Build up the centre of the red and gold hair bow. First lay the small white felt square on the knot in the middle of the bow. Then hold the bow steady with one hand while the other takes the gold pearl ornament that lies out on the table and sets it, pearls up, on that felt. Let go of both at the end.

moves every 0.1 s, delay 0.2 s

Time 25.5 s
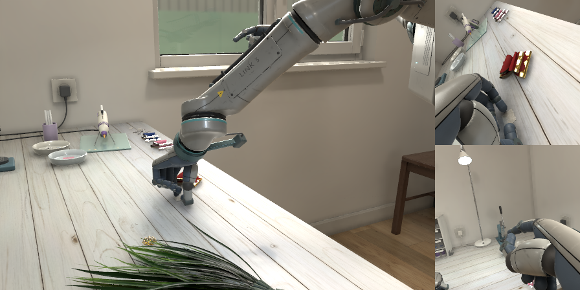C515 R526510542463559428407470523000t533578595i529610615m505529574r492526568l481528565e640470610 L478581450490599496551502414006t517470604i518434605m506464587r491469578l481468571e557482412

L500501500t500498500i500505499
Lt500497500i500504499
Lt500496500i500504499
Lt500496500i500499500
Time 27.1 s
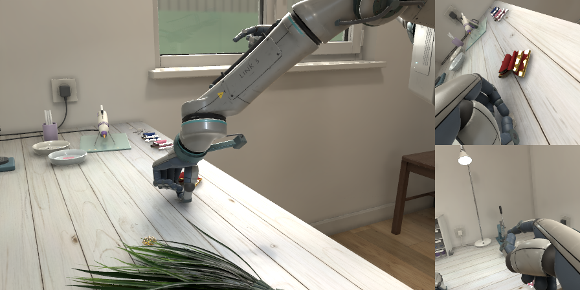C515 R526510542463559428407470523000t533578595i529610615m505529574r492526568l481528565e640470610 L478582449490599496551501414000t518460602i520445602m506467581r492470573l483469564e557482412

Lm500500497
L500501500t500499501r500500497
hold
hold
L500497500t500499500
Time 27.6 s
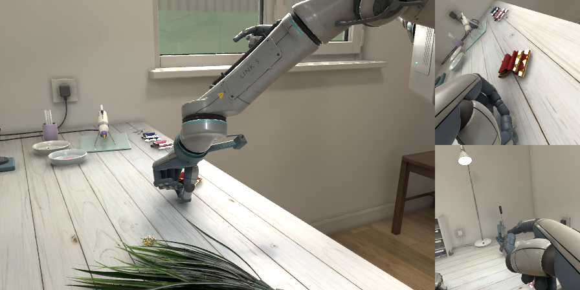C515 R526510542463559428407470523000t533578595i529610615m505529574r492526568l481528565e640470610 L478582449490599496551502414000t518458602i520446602m506467576r492471568l483469561e557482412

L500495499499500501500
L500494499496500506500t500503501i500498501m500499502r500500501l500500502
L501495499493500512500t499508501i498490503m500498507r499499506l500499505
L502496499491500515500t500514502i498485503r499499507
L502498498490501516500t499511500m500498505r499498506
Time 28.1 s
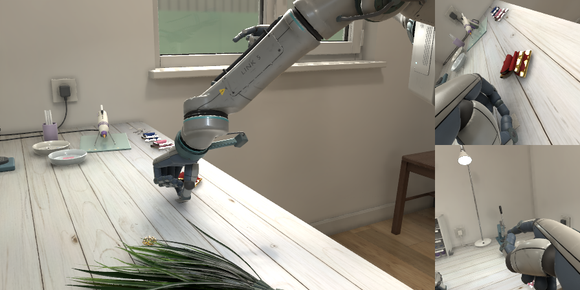C515 R526510542463559428407470523000t533578595i529610615m505529574r492526568l481528565e640470610 L478580449487599493551501414000t518459602i520446602m506467576r492471569l483470561e558480411

L501499498491501515500t500509502m500499503r500499503l500499502
L501500499491500515500t500504500m500499503r500499503l500499502
L501501499491500516500l500499505
L502502498490500516500m500499502
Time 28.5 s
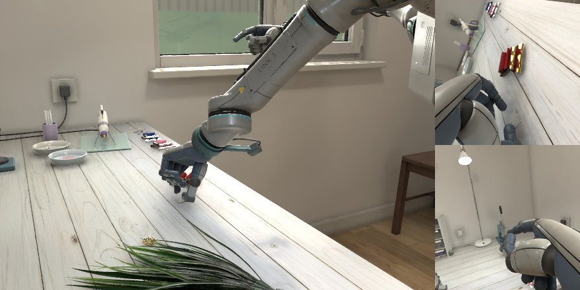C515 R526510542463559428407470523000t533578595i529610615m505529574r492526568l481528565e640470610 L478579448462590479550501413010t517473604i518431605m507464583r491469576l482468566e562477406

L502502498491500515500m500499502
L501502499492500514500
L501501499495500509500
hold
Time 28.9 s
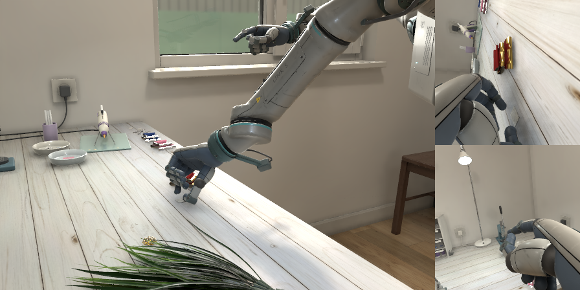C515 R526510542463559428407470523000t533578595i529610615m505529574r492526568l481528565e640470610 L478579447442575467550500413012t517474604i518431605m507464586r491469579l482468570e562480403

hold
hold
L500501500500496500500
L500502500500489500500
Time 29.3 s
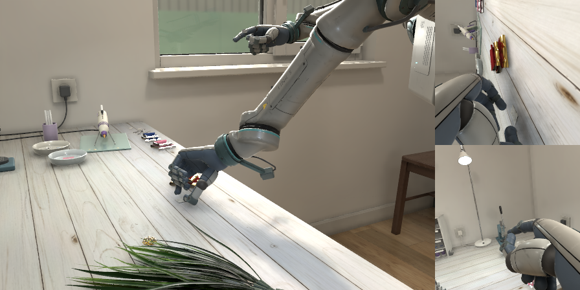C515 R526510542463559428407470523000t533578595i529610615m505529574r492526568l481528565e640470610 L478579447438571465549501413012t517474604i518431605m507463587r491469579l482468570e563481403

L501503501499485500500
L501503501499485500500
L501502501500489500500
L501502500500495500500
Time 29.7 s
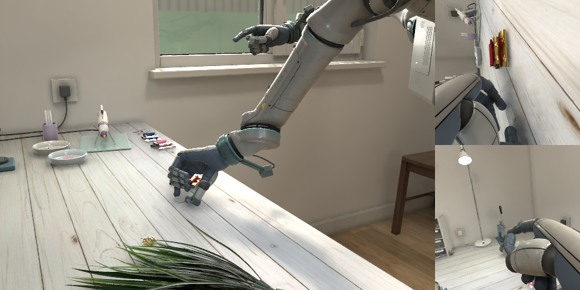C515 R526510542463559428407470523000t533578595i529610615m505529574r492526568l481528565e640470610 L478580446446570454565501424012t517474604i518431605m507463587r491469579l482468570e559478412

L501502500
L500502499
hold
hold
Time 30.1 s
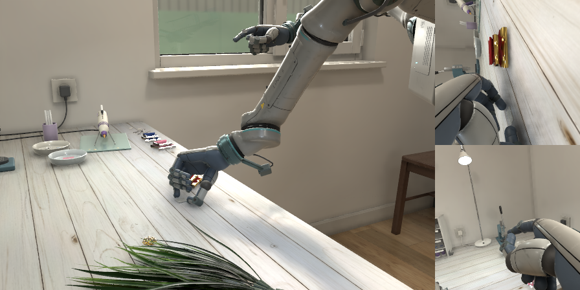C515 R526510542463559428407470523000t533578595i529610615m505529574r492526568l481528565e640470610 L479580446448570452569501427012t517474604i517431605m507463587r491469579l482468570e558478414

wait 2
Lt500495500i500504500
L500501500
hold
L500502499i501505499
hold
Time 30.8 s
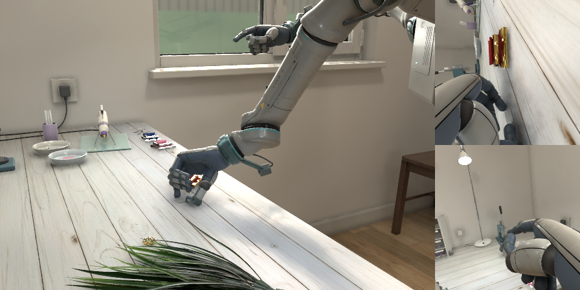C515 R526510542463559428407470523000t533578595i529610615m505529574r492526568l481528565e640470610 L479580447448570452569501427006t517470604i518433605m507463587r491469579l482468570e558478414

Lt500503500i500505499
Lt500504500i500504499
Li500504500
Li500504499
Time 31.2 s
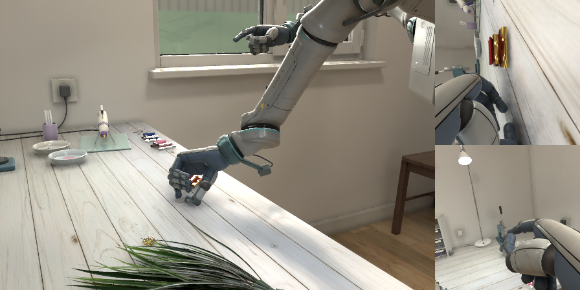C515 R526510542463559428407470523000t533578595i529610615m505529574r492526568l481528565e640470610 L478580447448570452569501427005t517470604i518436604m507463587r491469579l482468570e558478414

L501501499i500504499
Li500504499
Li500504499
Li500504499
